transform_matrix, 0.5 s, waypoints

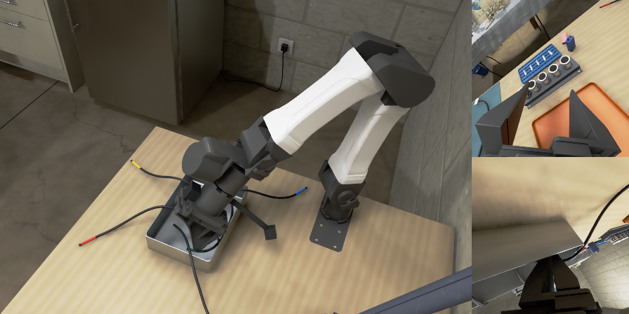R 289 -79 828, 40 49 -78, -43 85 31, 3. L 290 314 904, 82 -17 -55, -50 -67 -55, 75. Camera 98 302 1545, 22 -65 -73, -92 -38 6
right matrix: -0.810 -0.432 0.398 0.289 -0.213 0.848 0.486 -0.079 -0.547 0.308 -0.778 0.828; gripper: 0.003
left matrix: 0.273 -0.504 0.820 0.290 -0.723 -0.669 -0.171 0.314 0.635 -0.546 -0.547 0.904; gripper: 0.075

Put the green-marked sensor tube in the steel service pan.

right matrix: -0.810 -0.429 0.401 0.289 -0.209 0.848 0.486 -0.079 -0.549 0.310 -0.777 0.827; gripper: 0.030
